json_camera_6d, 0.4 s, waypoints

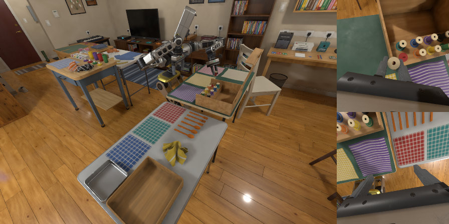R 77 -324 1086, 6 77 64, -58 55 -60, 110. L 430 -352 1283, 30 93 21, -87 36 -34, 27. Base. Camera 728, -7 -77 -63
{"right": {"position": [0.077, -0.324, 1.086], "rotation": [0.810, 0.332, -0.483, -0.582, 0.547, -0.601], "gripper": 0.110}, "left": {"position": [0.430, -0.352, 1.283], "rotation": [0.392, 0.075, -0.917, -0.869, 0.357, -0.342], "gripper": 0.027}, "base": [0.000, 0.000, 0.000]}

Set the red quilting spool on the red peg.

{"right": {"position": [0.077, -0.324, 1.086], "rotation": [0.810, 0.332, -0.483, -0.582, 0.548, -0.600], "gripper": 0.110}, "left": {"position": [0.412, -0.325, 1.260], "rotation": [0.586, -0.035, -0.810, -0.695, 0.491, -0.525], "gripper": 0.017}, "base": [0.000, 0.000, 0.000]}
